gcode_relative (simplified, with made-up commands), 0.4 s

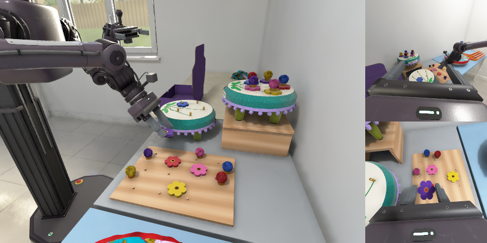R 557 -336 132, 60 -23 -77, -37 -93 0, 47. L 446 91 402, 56 -83 -7, -83 -55 -12, 110. Base. Camera 564 -860 414, 8 89 -44, 99 -10 -2

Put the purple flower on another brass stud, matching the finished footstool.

T1 G91 G1 X44.8 Y79.5 Z29.7 A0.0 B0.0 C10.3 S44.6
T2 G91 G1 X-0.1 Y0.4 Z0.0
